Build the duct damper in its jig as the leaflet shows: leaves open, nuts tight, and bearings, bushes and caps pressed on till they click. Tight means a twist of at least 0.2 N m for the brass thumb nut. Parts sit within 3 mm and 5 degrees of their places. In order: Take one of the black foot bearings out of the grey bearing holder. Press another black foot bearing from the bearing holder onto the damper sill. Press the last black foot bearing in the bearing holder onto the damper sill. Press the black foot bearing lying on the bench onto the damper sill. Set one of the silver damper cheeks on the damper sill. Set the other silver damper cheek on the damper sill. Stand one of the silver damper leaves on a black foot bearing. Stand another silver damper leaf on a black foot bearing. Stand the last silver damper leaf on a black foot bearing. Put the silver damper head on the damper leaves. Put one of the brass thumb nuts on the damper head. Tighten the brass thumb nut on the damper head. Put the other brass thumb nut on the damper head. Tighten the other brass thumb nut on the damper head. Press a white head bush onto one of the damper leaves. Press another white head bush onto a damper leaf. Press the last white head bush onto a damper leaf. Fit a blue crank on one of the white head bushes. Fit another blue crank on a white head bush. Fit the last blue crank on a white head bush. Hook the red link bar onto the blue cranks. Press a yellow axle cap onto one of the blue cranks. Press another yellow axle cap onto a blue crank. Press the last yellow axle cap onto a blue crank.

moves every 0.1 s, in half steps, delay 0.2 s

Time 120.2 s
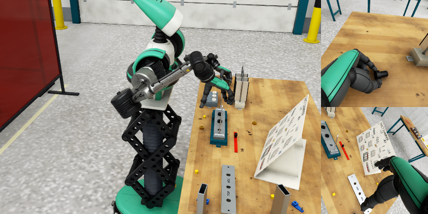C529 R550657541500600500590500543096t515488623i521606624m504606625r487607622l472604602e461657536 L610749783508576436401499487012t515473625i515436626m507457574r490460566l478461560e517708760

Lt501488497i502511497
Lm500500497r500500497l501500497
Lt501487497i501511497m500500497r500500497
Lt501488497m500500497r500500497l500500498
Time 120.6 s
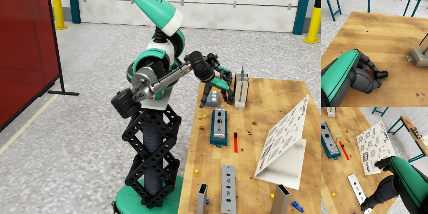C529 R550657541500600500590500543096t515488623i521606624m504606625r487607622l472604602e461657536 L610749783508576436401499487011t515472624i516437625m507456571r490460563l479460557e517708760

Lm500500497r500500497l500500498
hold
Lm500500497r500499497l500499498
hold
Lm500500497l500499498
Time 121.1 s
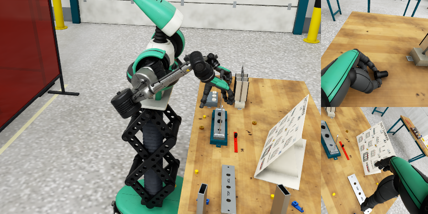C529 R550657541500600500590500543096t515488623i521606624m504606625r487607622l472604602e461657536 L610749783508576436401499487011t515472624i515436625m507456566r491459558l479460553e517708760

Lr499499499
hold
Lm500499499r499499499l500499499
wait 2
L500492500
L500484500503498500500
L500476503506496501500
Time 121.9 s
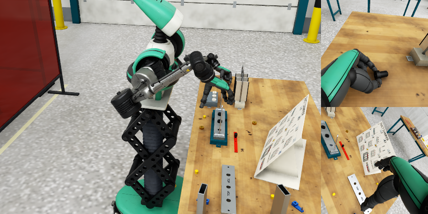C529 R550657541500600500590500543096t515488623i521606624m504606625r487607622l472604602e461657536 L610749783508576436401499487011t515472624i515436625m507455563r490458556l478458551e517708760

L500470503512492503500
L501468504523484508500
L502470503531476512500
L504478505541470514500
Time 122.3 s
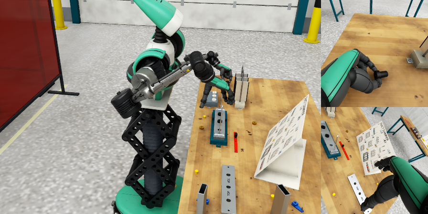C529 R550657541500600500590500543096t515488623i521606624m504606625r487607622l472604602e461657536 L610743784510581442402499482011t515472624i515436625m507455563r490458556l478458551e512709760

L505484506546466518500
L506488508547464520500
L508490507547462522500
L510492507546462528500
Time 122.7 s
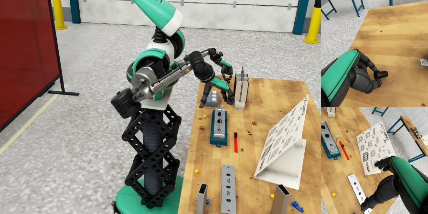C529 R550657541500600500590500543096t515488623i521606624m504606625r487607622l472604602e461657536 L611739786510595471409497459011t515472624i515436625m507455563r490458556l478458551e506708762

L512490509546462531500
L513492510544464535500
L512492513540462537500
L512494516537462542500
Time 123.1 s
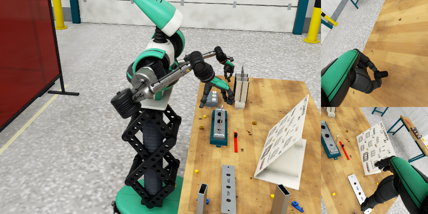C529 R550657541500600500590500543096t515488623i521606624m504606625r487607622l472604602e461657536 L612738789493600505425498434011t515472624i515436625m507455563r490458556l478458551e515704765

L512494516532462543500
L512500513528466541500
L511506512526470538500
L509514508520476530500
